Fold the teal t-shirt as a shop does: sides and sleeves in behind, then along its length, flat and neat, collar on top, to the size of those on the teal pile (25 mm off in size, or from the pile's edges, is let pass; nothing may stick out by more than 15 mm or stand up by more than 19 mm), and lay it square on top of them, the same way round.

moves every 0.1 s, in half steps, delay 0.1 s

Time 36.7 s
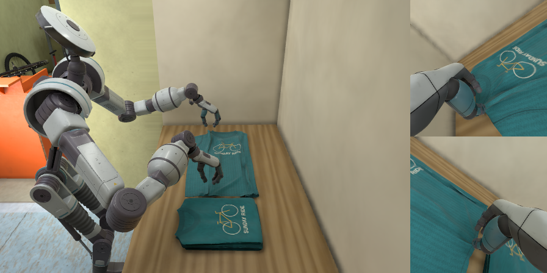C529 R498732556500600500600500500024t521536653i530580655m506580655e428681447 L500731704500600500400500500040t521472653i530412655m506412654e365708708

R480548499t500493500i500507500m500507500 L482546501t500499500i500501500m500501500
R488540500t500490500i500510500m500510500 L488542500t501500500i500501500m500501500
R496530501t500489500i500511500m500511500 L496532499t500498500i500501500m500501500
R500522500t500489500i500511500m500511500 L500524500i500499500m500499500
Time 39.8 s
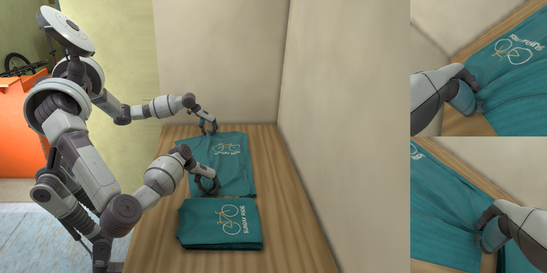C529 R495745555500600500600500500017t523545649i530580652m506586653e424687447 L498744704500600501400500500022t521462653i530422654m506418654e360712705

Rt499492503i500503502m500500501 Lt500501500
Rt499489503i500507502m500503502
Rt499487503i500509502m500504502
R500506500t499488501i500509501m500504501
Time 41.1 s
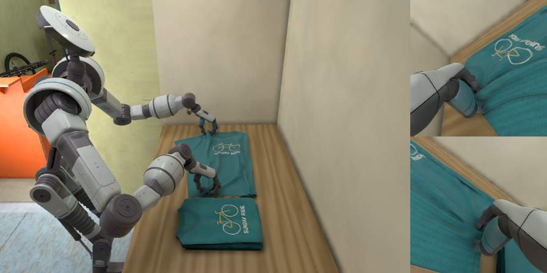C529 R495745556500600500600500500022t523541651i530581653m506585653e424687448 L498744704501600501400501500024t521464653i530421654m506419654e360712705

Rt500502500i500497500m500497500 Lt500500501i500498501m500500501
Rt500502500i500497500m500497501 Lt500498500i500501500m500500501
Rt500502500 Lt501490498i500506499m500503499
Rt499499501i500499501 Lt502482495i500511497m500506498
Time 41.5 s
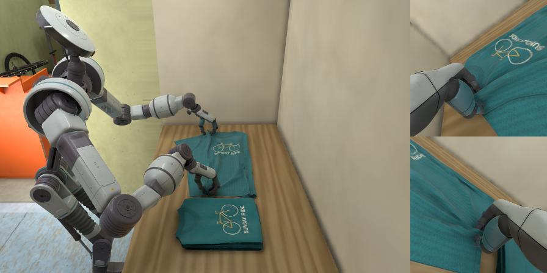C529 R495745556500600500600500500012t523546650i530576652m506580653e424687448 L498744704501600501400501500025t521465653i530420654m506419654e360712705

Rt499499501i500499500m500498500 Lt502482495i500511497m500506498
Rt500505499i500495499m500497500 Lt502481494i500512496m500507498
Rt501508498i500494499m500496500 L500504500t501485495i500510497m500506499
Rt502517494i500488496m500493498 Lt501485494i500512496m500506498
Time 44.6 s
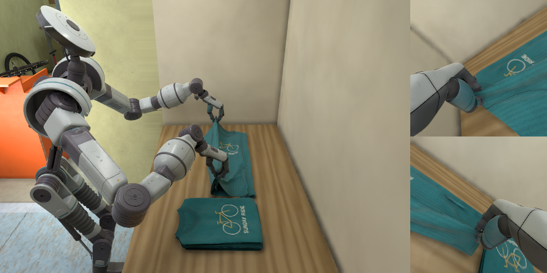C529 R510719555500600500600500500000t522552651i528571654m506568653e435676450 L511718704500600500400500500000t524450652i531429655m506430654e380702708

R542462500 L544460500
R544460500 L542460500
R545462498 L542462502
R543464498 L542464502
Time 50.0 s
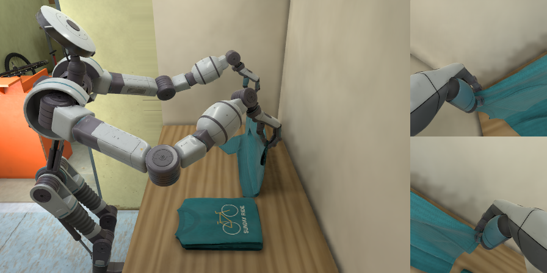C529 R565677554500600500600500500000t522552651i528571654m506568653e460653474 L565676706500600500400500500000t525450652i533429655m506430654e434659689

R512482498 L512482502
R510484499 L510486501
R504490499 L506492503
hold
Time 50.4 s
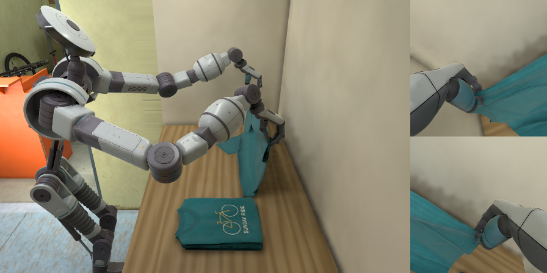C529 R567673553500600500600500500000t522552651i528571654m506568653e461652475 L567673706500600500400500500000t525450652i533429655m506430654e437656688

R500500500
L498498500
hold
hold
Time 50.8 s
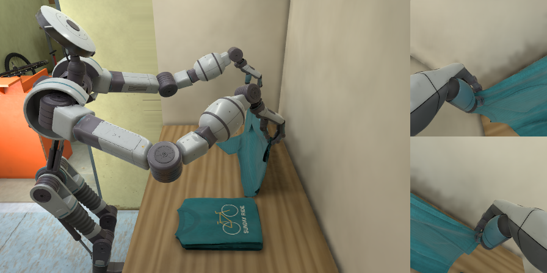C529 R567673553500600500600500500000t522552651i528571654m506568653e461652475 L567673706500600500400500500000t525450652i533429655m506430654e436656688

R502500500 L502500500
R508508499 L508508499
R516518500 L516518500
R518526499 L520524501
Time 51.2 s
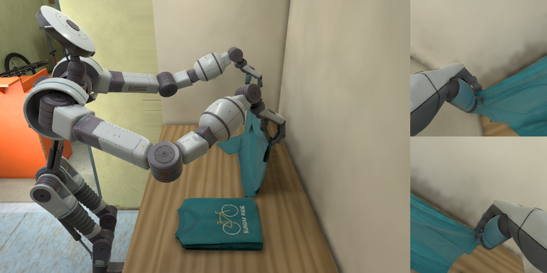C529 R568674553500600500600500500000t522552651i528571654m506568653e461652477 L568674706500600500400500500000t525450652i533429655m506430654e438655687

R518528499 L518526501
R514528500 L512528500
R508530499 L506532499
R498532500 L500534500
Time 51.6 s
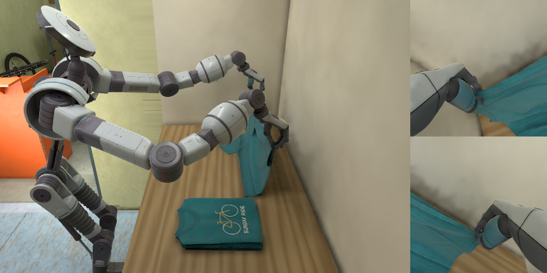C529 R572681553500600500600500500000t522552651i528571654m506568653e461654478 L572680706500600500400500500000t525450652i533429655m506430654e439654684

R492536501 L492536501
R482536499 L482536501
R472534498 L472534500
R464528499 L464528499
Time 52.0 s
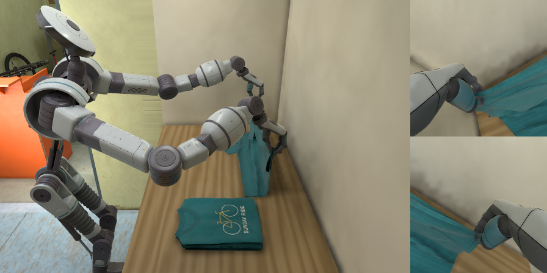C529 R569689553500600500600500500000t522552651i528571654m506568653e459658475 L569688706500600500400500500000t525450652i533429655m506430654e435663687

R460522500e481524477 L460522500
R456518500 L455520502
R454518499 L454520499
R454518499 L453518501
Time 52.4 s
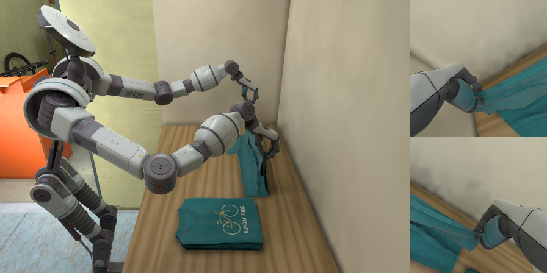C529 R560694553500600500600500500000t522552651i528571654m506568653e454663469 L560693706501600501400501500000t525450652i533429655m506430654e426674692

R458518500 L458518500
R462522501 L462520501
R466522499 L464524499
R468524497 L467526501
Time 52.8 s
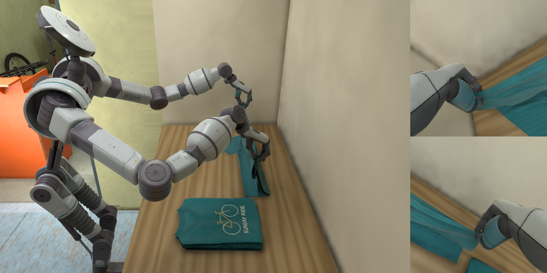C529 R551698553501600500600499500000t522552651i528571654m506568653e451665465 L551697706501600501400501500000t525450652i533429655m506430654e418682696

R470524500 L471522502
R474520500 L474520500
R478520499 L476522499
R480520499 L480520499
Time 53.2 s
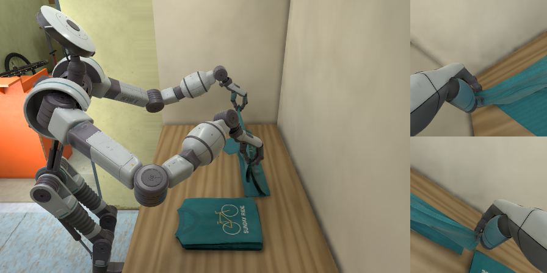C529 R545703553500600500600500500000t522552651i528571654m506568653e448668462 L545702706500600500400500500000t525450652i533429655m506430654e412687698

R484516502 L484516502
R492508501 L492508501
R498504500
L500500500
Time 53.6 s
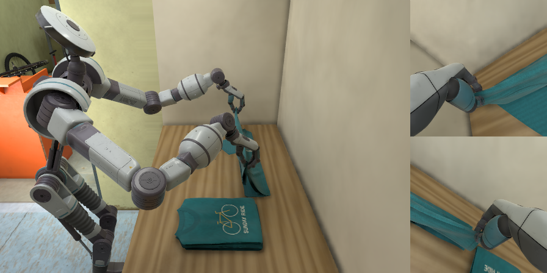C529 R542706553500600500600500500000t522552651i528571654m506568653e447669461 L542705706500600500400500500000t525450652i533429655m506430654e410689698

hold
hold
hold
hold
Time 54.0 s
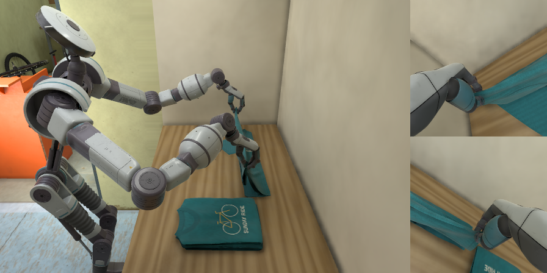C529 R542706553500600500600500500000t522552651i528571654m506568653e447669461 L542705706500600500400500500000t525450652i533429655m506430654e410688698

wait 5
R498500500 L500502500
R496508499500500498500 L498508500500500498500
R494518499501500496500 L494518501
R490524499501500494500 L490522501499500496500
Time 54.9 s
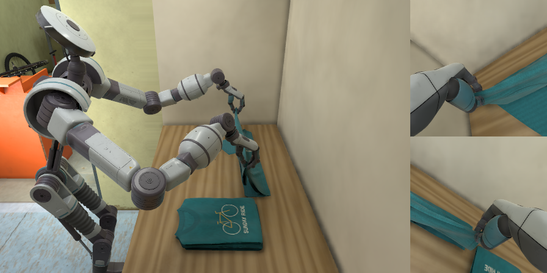C529 R542707553501600500600499500000t522552651i528571654m506568653e446670460 L542706706501600500400501500000t525450652i533429655m506430654e408690698

R488524500501500494500 L490522501499500494500
R486526500499500494500e483522492 L488526500501500492500
R484530500499500492500 L486528500501500492500
R480530499499500492500 L482532499499500494500
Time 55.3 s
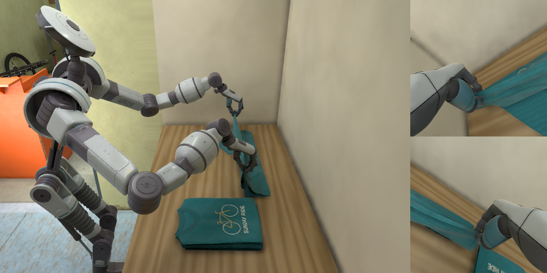C529 R539713553506600500600494500000t522552651i528571654m506568653e442674458 L540712706506600500400506500000t525450652i533429655m506430654e402695699

R478530499499500492500 L480530499499500492500
R474530500501500492500 L478530501499500492500
R470534500501500490500 L474530500499500492500
R468530499500500488500 L470528500501500490500
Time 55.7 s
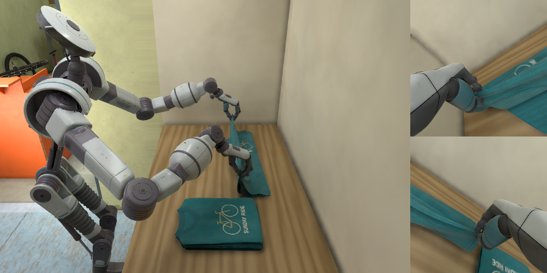C529 R534720553512599500599488500000t522552651i528571654m506568653e437678454 L535719706511599500401511500000t525450652i533429655m506430654e394701700

R464528499499500490500 L466530499501500490500
R464520501499500490500 L468524499499500490500
R467512505499500490500e493482479 L470516500499500490500
R469510504501500492500e520430473 L474512500499500492500
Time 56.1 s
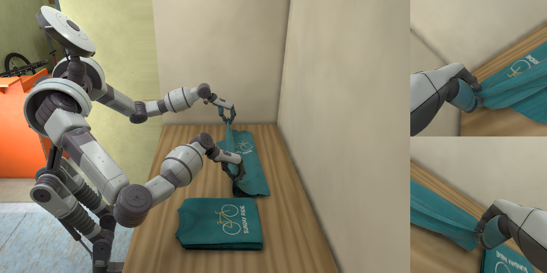C529 R527725553520598500598480500000t522552651i528571654m506568653e433679450 L529724706519598500402519499000t525450652i533429655m506430654e382707701

R479506507501498494500e534410477 L482510501499500494500
R485508506e536416489 L488510502
R490506503500500500500e535420497 L490506501500502498500
R491504493500502498500e529420496 L490504499500502498500
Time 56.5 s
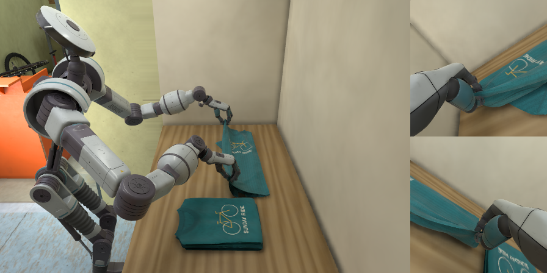C529 R523727555525597500597475501000t522552651i528571654m506568653e440660447 L525726706523597500403523499000t525450652i533429655m506430654e377709701

R487506506502500498500e537414507 L490504499501500496500
R483506520502498500500e547404525 L490504501
R486504514500498500500e548394533 L490506501498500498500
R493502491498500498500e542384532 L492502503499500496500
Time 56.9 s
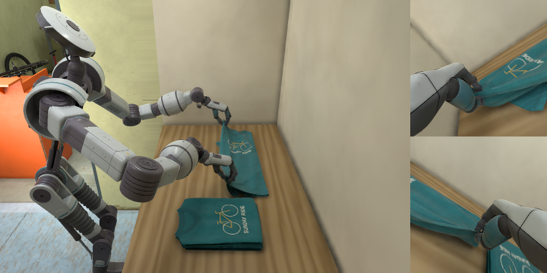C529 R520728556527596501596473501000t522552651i528571654m506568653e449640451 L523727706525597500403525500000t525450652i533429655m506430654e374710701

R487510494e547380551 L488508500
R480514515502500500500e558370587 L488506498501500496500
R482510510500500500500e558354619 L490504501501500494500
R496502483494504499500e541362613 L490512503
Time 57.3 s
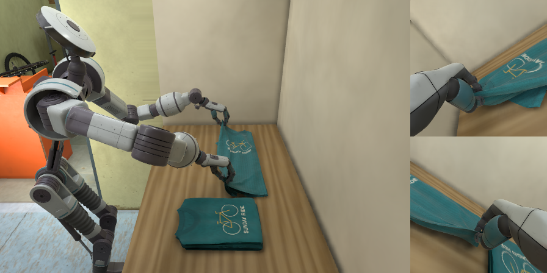C529 R517730557529596503596471501000t522552651i528571654m506568653e460613468 L521728706528596500404528500000t525450652i533429655m506430654e370713701

R505494479e517416565 L490508501499500496500
R502498488e505472523 L488508496499500496500
Re501494504 L490504497501500496500
L492504499
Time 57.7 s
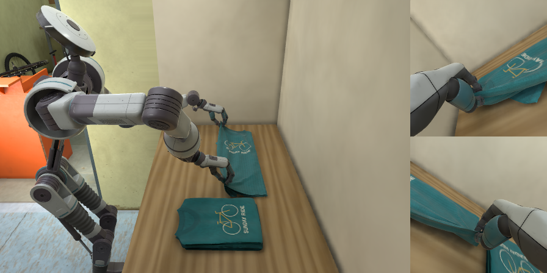C529 R517729553529596500596471500000t522552651i528571654m506568653e462602475 L519729706531595500405531500000t525450652i533429655m506430654e366714701

L498502502500500498500
hold
hold
hold
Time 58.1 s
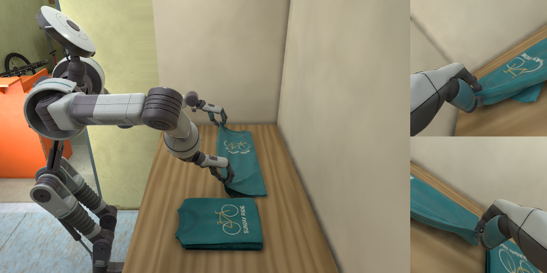C529 R517729553529596499596471500000t522552651i528571654m506568653e462602476 L518730706532595500405532500000t525450652i533429655m506430654e366714701

hold
hold
hold
hold
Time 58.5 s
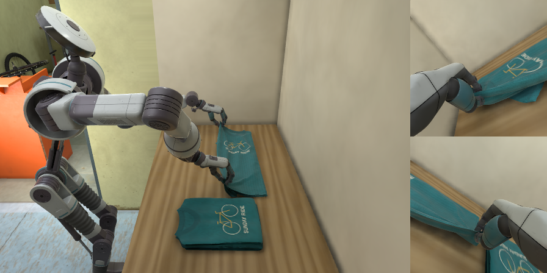C529 R517729553529596499596471500000t522552651i528571654m506568653e462602476 L518730706532595500405532500000t525450652i533429655m506430654e366714701

hold
hold
hold
R494506499 L494504499500500498500
R488510500500500502500e498518488 L488510498501500496500
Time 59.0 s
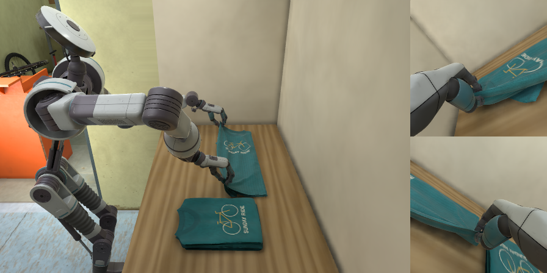C529 R517730553529596499596471500000t522552651i528571654m506568653e462602476 L518730706533594500406533500000t525450652i533429655m506430654e365714701

R482514499499500504500e495526477 L484514500501500494500
R480516497501500504500e493528475 L482512499501500494500
R478520499501498504500e492536471 L480516499499500494500
R478520499501498506500e489542466 L480518499499500492500
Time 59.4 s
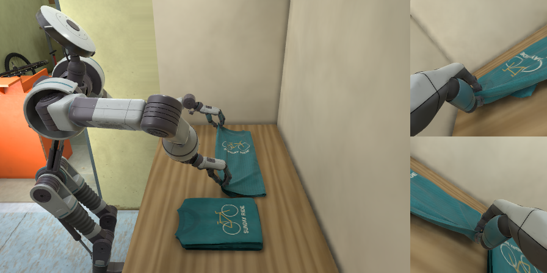C529 R513733553526597500597474500000t522552651i528571654m506568653e461609470 L514733706537593500407537500000t525450652i533429655m506430654e359716700

R476522499501500506500e489546466 L478522499499500492500
R476520499501500506500e487546466 L480518499501500492500
R476522499499500506500e486548468 L480520501501500492500
R480520499499500506500e486546472 L480518501499500492500
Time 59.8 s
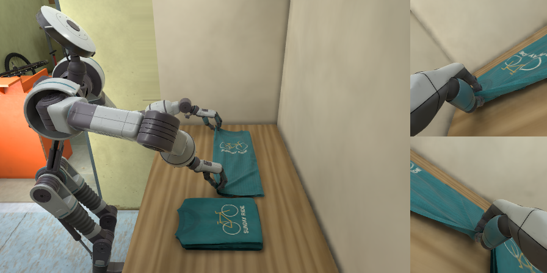C529 R507738553521598500598479500000t522552651i528571654m506568653e458619463 L510737706543590500410543500000t525449652i533429655m506430654e351719698

R480522499501500506500e489540478 L480520501
R482520499501500506500e490530482 L484518502501500496500
R484516500e492526487 L488514500501500494500
R490510501502500502500e492522489 L490510501
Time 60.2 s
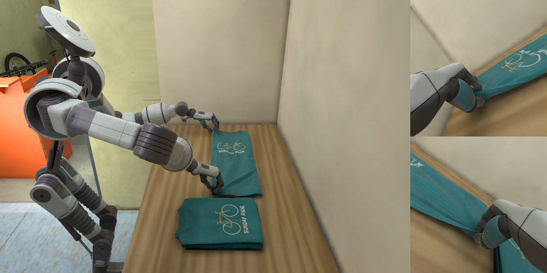C529 R503742553517598500598483500000t522552651i528571654m506568653e456626460 L506741706546589500411546500000t525449652i533429655m506430654e346720697

R492510499e495516493 L492508499
R498502500500500502500e498504498
L500502500
hold
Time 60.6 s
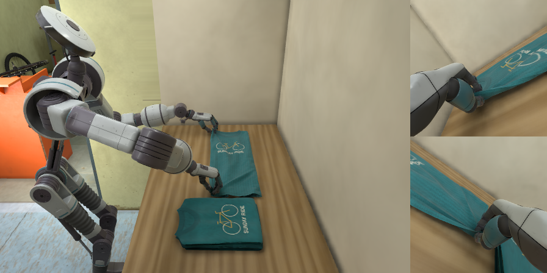C529 R502743553516599500599484500000t522552651i528571654m506568653e456628459 L506742706547589500411547500000t525449652i533429655m506430654e345721697

hold
hold
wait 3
R496500499e497508495 L496500499500500498500
R494500499e492518489 L494500501
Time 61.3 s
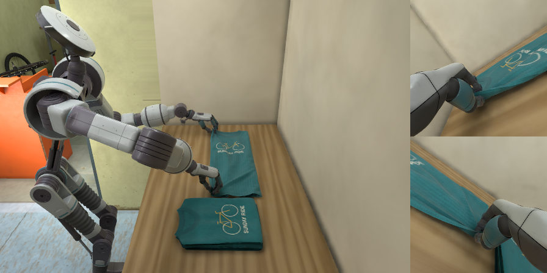C529 R502743553516599500599484500000t522552651i528571654m506568653e455628458 L505742706547588500412547500000t525449652i533429655m506430654e344721697

R490502499e490522486 L490500501500500498500
R490500501e490518486 L488500500501500496500
R490502501 L486504500
R490500499 L488502500498500498500
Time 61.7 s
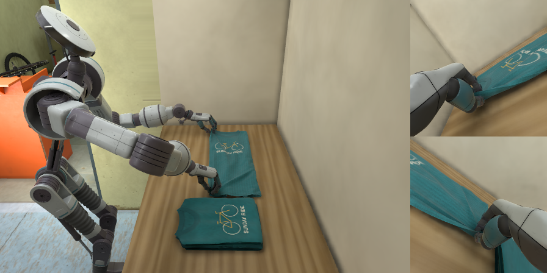C529 R500744553516599500599484500000t522552651i528571654m506568653e453632456 L503742706549587500413549500000t525449652i533429655m506430654e341721697

R492500499 L490502501
R494502501 L492502499500500498500
R496500501 L496500499
R498500500
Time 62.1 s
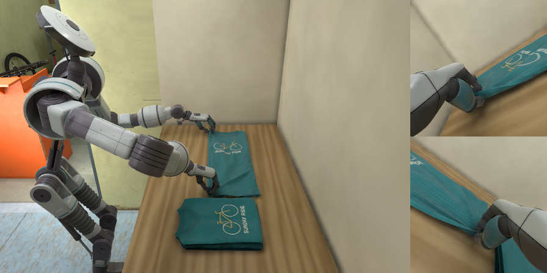C529 R498744553516599500599484500000t522552651i528571654m506568653e453632456 L501742706550587500413550500000t525449652i533429655m506430654e339721697

hold
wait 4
L492500501
L482502499500498500500
L476502499500496500500
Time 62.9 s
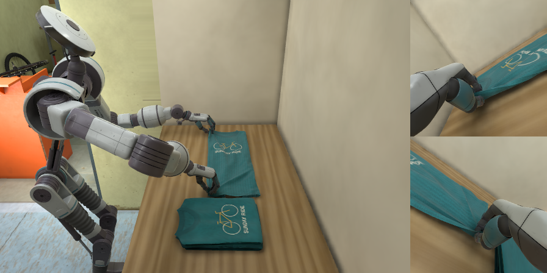C529 R499744553516599500599484500000t522552651i528571654m506568653e453632455 L500742706550587500413550500000t525449652i533429655m506430654e337721696

R500500500500500502500 L472502498500494500500
R500500500 L470500500500494500500
R500500500500500502500 L466500499500492500500
L464500499500492500500
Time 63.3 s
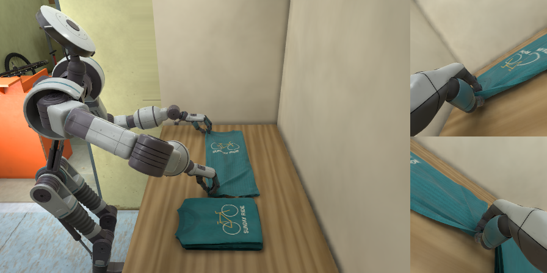C529 R498744553515599500599485500000t522552651i528571654m506568653e453632455 L494743706550587502413550496000t525449652i533429655m506430654e331724692

R500500500500500502500 L462500499500494500500
L462500497500494500500
R500500500500500502500 L462500497502492500500
L464500495502492500500
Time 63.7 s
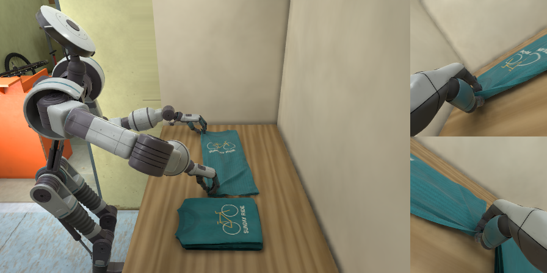C529 R498744553514599500599486500000t522552651i528571654m506568653e453631455 L485743705550587505414550491000t525449652i533429655m506430654e323727686

R502500498500500502500 L466498495500494500500
L468500495500494500500
L472500498500494500500
R500500502500500502500 L476502497500496500500
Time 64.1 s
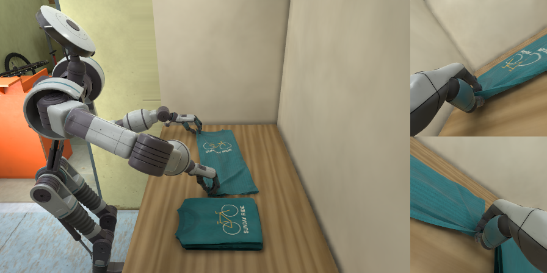C529 R499744553512599500599488500000t522552651i528571654m506568653e453631455 L478742704550587508414550487000t525449652i533429655m506430654e317729680

L480500497500496500500
R500500500
hold
hold
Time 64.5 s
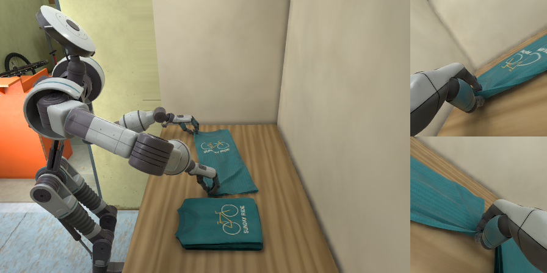C529 R498744553512599500599488500000t522552651i528571654m506568653e453631455 L475742704549586509415550485000t525449652i533429655m506430654e315729678

L500500500
hold
hold
L494500499500498500500
L486500496
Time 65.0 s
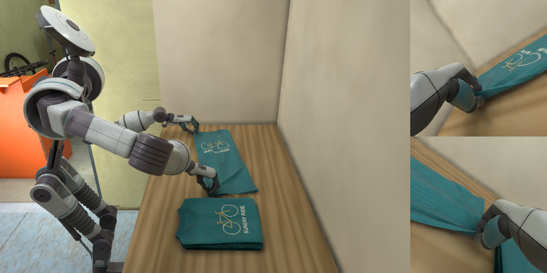C529 R498744553512599500599488500000t522552651i528571654m506568653e453631455 L474742704549587509415550485000t525449652i533429655m506430654e314729677

R500500500 L479500495500496500500
R500500500500500502500 L474500496500494500500
L471500494500494500500
L469500494500494500500
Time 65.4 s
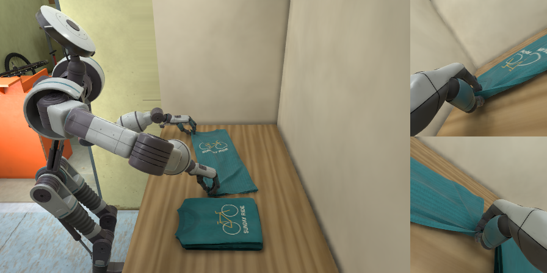C529 R498744553511599500599489500000t522552651i528571654m506568653e453631456 L469742703549586511415550482000t525449652i533429655m506430654e310731672

R500500500500500502500 L465502491500494502500
L463500493502492500500
R500500500500500502500t503523490 L463498491502492500500
L463500489500492500500
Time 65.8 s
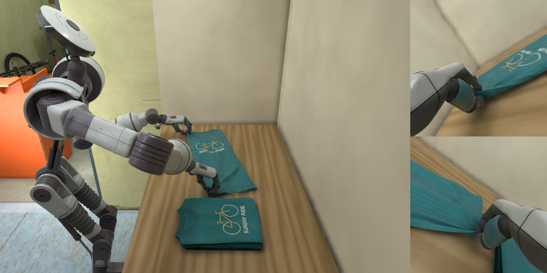C529 R498744553510600500600490501000t522552651i528571654m506568653e453630456 L461742701548587514416550477000t525449652i533429655m506430654e304732664

R500500500500500502500 L465500489500494500500
R500500500 L467502491500494500500
R500500500500500502500 L469498492500494500500
R500500500 L471500492500494502500
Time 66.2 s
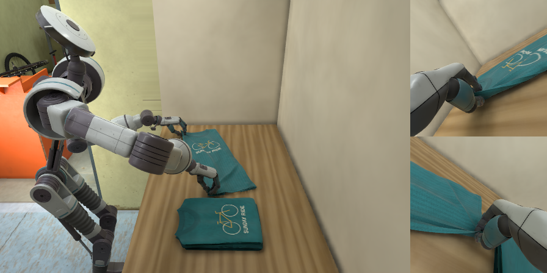C529 R498744553508600500600492501000t522552651i528571654m506568653e454630456 L453742699548587516418550473000t525449652i533429655m506430654e298732656

L475500490500494500500
R500500500500500502500 L479500493
L486500496500496500500
L496500499
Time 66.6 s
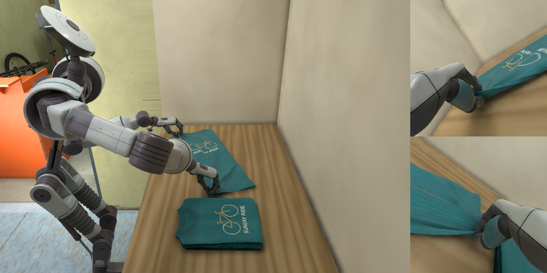C529 R498743553507600500600493501000t522552651i528571654m506568653e454630456 L449742698547587517419550470000t525449652i533429655m506430654e294733650

hold
L500500500
hold
hold
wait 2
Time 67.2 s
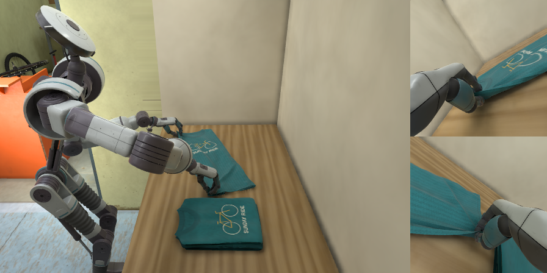C529 R498744553507600500600493501000t522552651i528571654m506568653e454630456 L449742698547587517419550470000t525449652i533429655m506430654e295733650

L500498500499500504500
R498500500t502517494i501485495m500496498 L498496500497500508500t500481493i496516494m500507497
R496500499t501501499i501496498m500503500 L496494499496500512500t498497498i497505498m500500499
R492500499t500493502i501500500m500504501 L494494497496500514500t497505501i498500500m500499500
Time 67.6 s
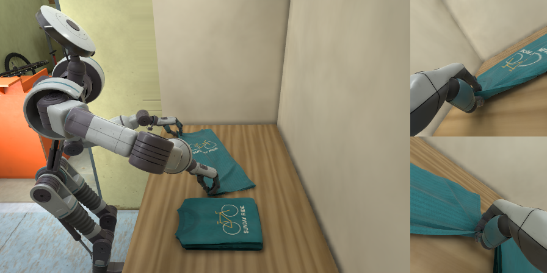C529 R498744553507600500600493501000t522552651i529571654m506569653e454630456 L448742697542589516416545469000t523450652i530429655m506430654e296733652

R490500501502500502500t499487502i501505500m500508501 L494496497496500514500t498510501i500495500m500494500
R492500501t499489502i501503501m500505501 L494496497494500513500t498507501i500497500m500497500
R492498499500500502500t500491501i500506501m500505501 L494496497494500513500t499508501i500494500m500495500
R492500499t500498500i500502500m500501500 L494498499496500514500t500502500i500498500m500499500
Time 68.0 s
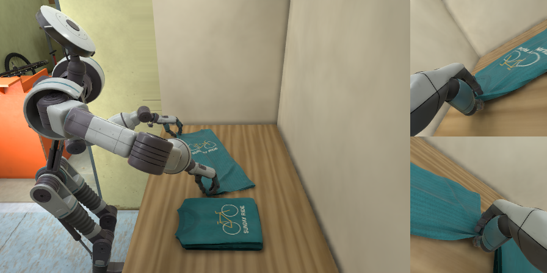C529 R496743553506600500600494501015t521540653i530575655m506576654e453630455 L447741697533593512412536468013t521459653i530426655m506425654e299733656

R492500501500500502500t500497500i500504500m500504500 L494500499496500514500t500504500i500496500m500496500
R492500501499500504500t500499500i500501500m500501500 L494500497494500513500t500501500i500499500m500499500
R490498501t500496500i500504500m500504500 L492498497494500513500t500504500i500496500m500495500
R488498500t500498500i500501500m500501500 L490498499496500514500t500502500i500499500m500498500
